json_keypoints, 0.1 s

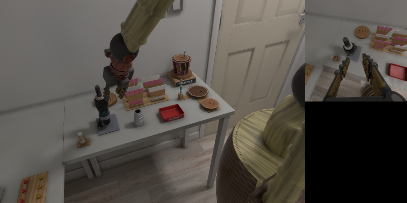R 570 301 221, 52 7 -85, 7 -100 -4, 44. Base. Camera -70 489 667, 69 -39 -61, -53 -84 -6
{"arm": {"points": [508.5, 293.2, 323.0, 568.1, 333.5, 221.8, 572.6, 269.3, 219.3]}, "base": [0.0, 0.0, 0.000]}

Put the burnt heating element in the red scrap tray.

{"arm": {"points": [511.6, 319.4, 338.7, 587.0, 357.4, 247.6, 590.7, 293.1, 246.6]}, "base": [0.0, 0.1, 0.000]}
